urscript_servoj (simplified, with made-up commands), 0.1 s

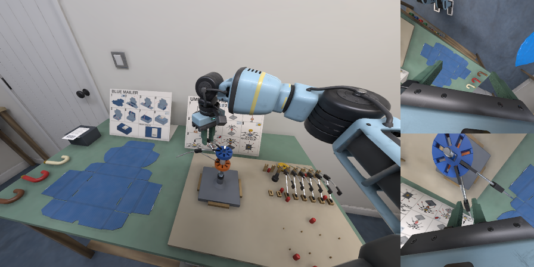R joints 125 23 -96 76 -80 92 -152, 581 -134 1029, 0 0 -100, -40 92 0, 22. L joints 24 129 22 87 130 -108 12, 370 467 1291, 0 0 -100, 0 100 0, 110. Torso joints 430. Base. Head -12 36. Camera 187 -18 1356, 79 -17 -59, -21 -98 0
right: servoj([2.1849, 0.4083, -1.6672, 1.3190, -1.3905, 1.6008, -2.6459])
right: rq_move(204)
left: servoj([0.4136, 2.2530, 0.3852, 1.5184, 2.2760, -1.8930, 0.2103])
left: rq_move(0)
set_torso([0.430])
set_base([0.000, 0.000, 0.0000])
set_head([-0.2126, 0.6256])

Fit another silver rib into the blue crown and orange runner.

right: servoj([2.2081, 0.4144, -1.6546, 1.3200, -1.3764, 1.6279, -2.6481])
left: servoj([0.4155, 2.2523, 0.3849, 1.5197, 2.2758, -1.8935, 0.2109])
